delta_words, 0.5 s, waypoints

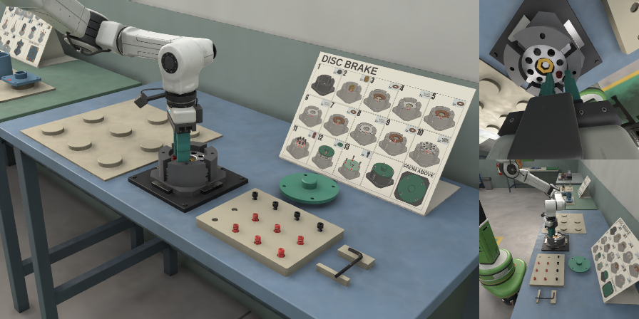R -118 555 1178, 0 100 0, 28 0 -96, 23. Base. Camera 641, 1 43 90, 100 -3 0

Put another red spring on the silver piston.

R right 24 up 17 near 24 close 1 B500500500
